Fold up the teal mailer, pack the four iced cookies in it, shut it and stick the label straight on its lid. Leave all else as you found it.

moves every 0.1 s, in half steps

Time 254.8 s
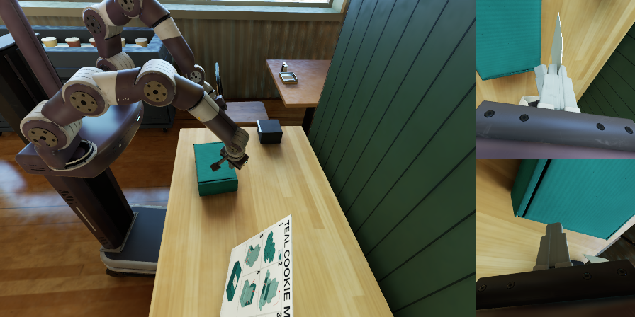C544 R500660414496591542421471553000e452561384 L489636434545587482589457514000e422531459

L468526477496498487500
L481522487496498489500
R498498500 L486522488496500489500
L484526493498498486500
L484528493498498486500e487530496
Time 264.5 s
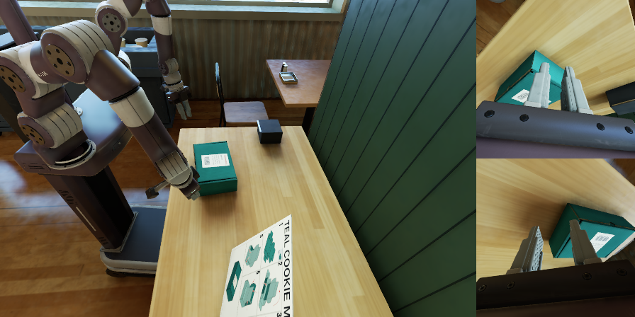C544 R466649370506593536431478568040e429536360 L443649478524596483569496572020e423524486

hold
hold
hold
hold
hold
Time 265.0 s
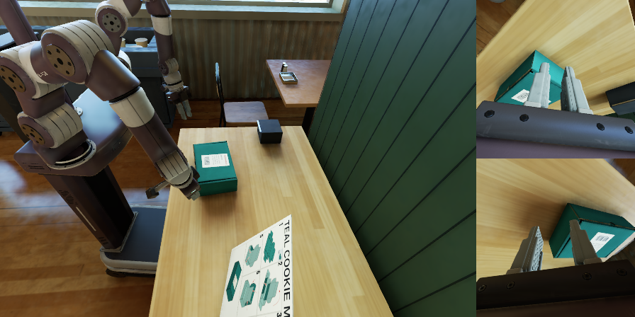C544 R466649370506593536431478568040e429536360 L443649478524596483569496572020e423524486

done
